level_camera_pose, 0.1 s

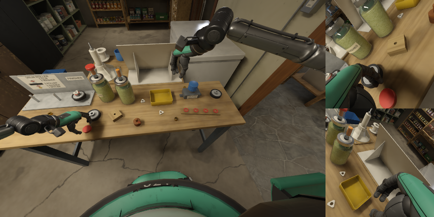R 71 292 407, -1 100 -1, -54 0 84, 21, tips 15 29 124, 24 65 126, 6 65 125, -10 40 66, -21 39 59. L -407 519 261, 0 100 0, -30 0 -95, 52, tips 15 -13 124, 23 -80 125, 7 -81 125, -10 -40 66, -21 -39 60. Base. Camera 555, 1 81 59, 100 -1 0
R518573352499600499446500584021t500500500i500500500m500500500r500500500l500500500 L398630315500600500470500405052t500500500i500500500m500500500r500500500l500500500 B500500500

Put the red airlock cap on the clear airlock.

Rr500500499 L398631315500600500469500405053
